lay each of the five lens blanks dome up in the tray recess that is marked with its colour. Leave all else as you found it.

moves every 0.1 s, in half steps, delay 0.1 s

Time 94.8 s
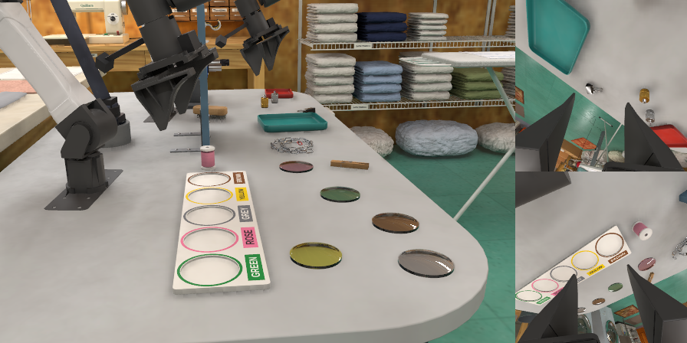C518 R467547454536593503519490598075 L505548603541591493455527585075

hold
R510502505500496500500
R528504516498492501500
R548508526496486501500
R564512536494480500500
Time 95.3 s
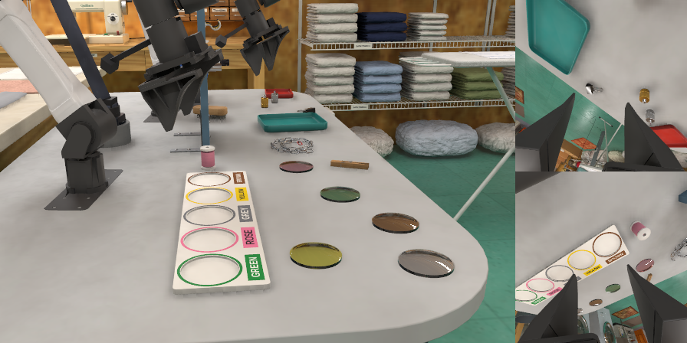C518 R470547456536593503516491598075 L505548603541591493455527585075

R577518543494474500500
R588524551492470501500
R595532553492470501500
R596536555492470501500
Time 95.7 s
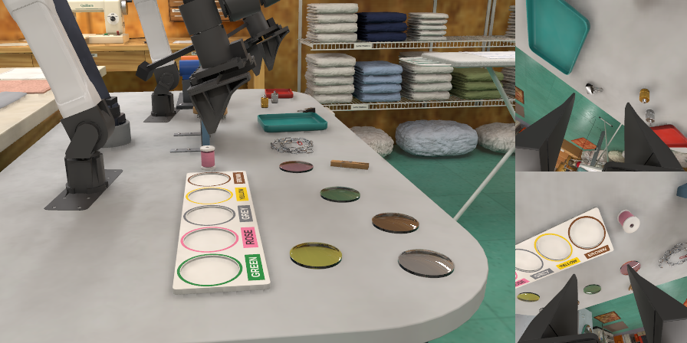C518 R486552465534594505497495600075 L505548603541591493455527585075

R593538554492470501500
R591538553492470501500
R582536545492474501500
R567534537494478500500
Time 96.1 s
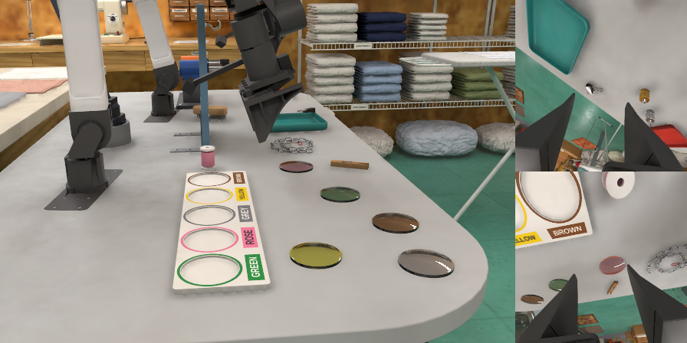C518 R505559475533594507477501597075 L505548603541591493455527585075

R549528528496484501500
R536522520496488501500
R525512513498492501500
R513506506
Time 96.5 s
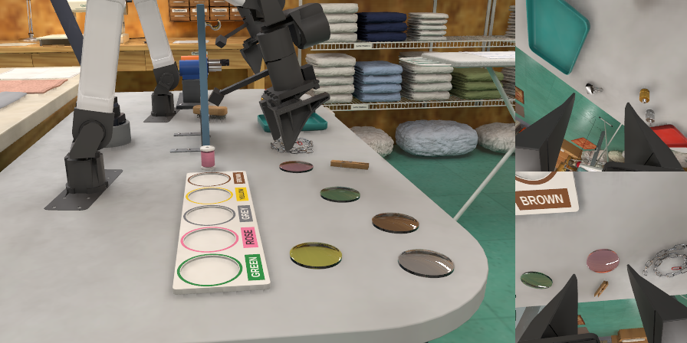C518 R514564480532594508467503594075 L505548603541591493455527585075

hold
hold
R510516505
R521534508500498500500
R530550509
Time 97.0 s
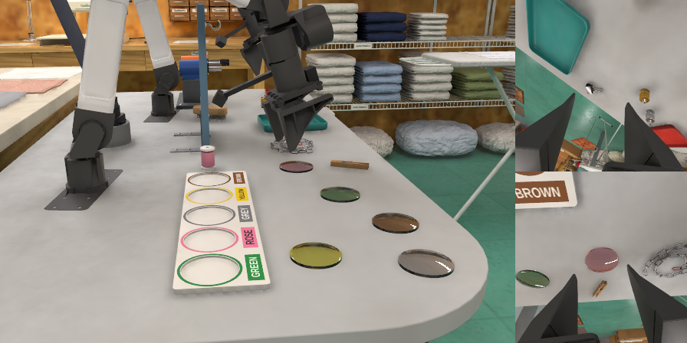C518 R515565481532594508467503594075 L505548603541591493455527585075

R530552507
R523542507501498497500
R514528504
R504516501
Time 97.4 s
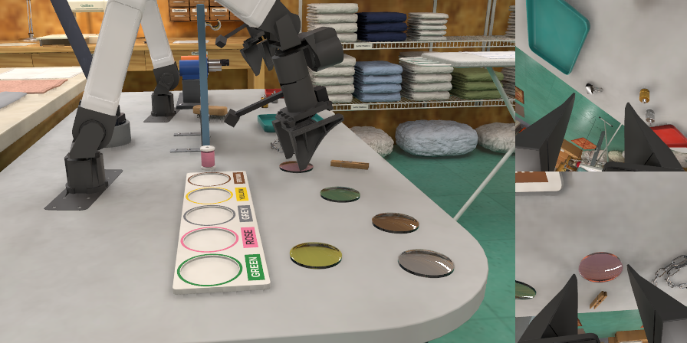C518 R520575482532594508466503594075 L505548603541591493455527585075

hold
hold
R500510500501500502486
hold
hold
